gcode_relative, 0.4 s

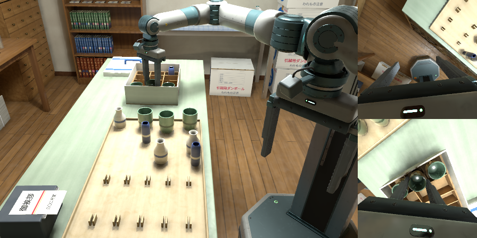R 296 -724 81, 0 0 -100, 11 -99 0, 57. L 550 66 257, 0 0 -100, 0 -100 0, 128. Base. Camera 1013 223 632, -58 -62 -53, -73 68 0

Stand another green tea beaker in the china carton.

T1 G91 G1 X-0.7 Y0.2 Z-7.5 A0.0 B0.0 C0.0 S48.4
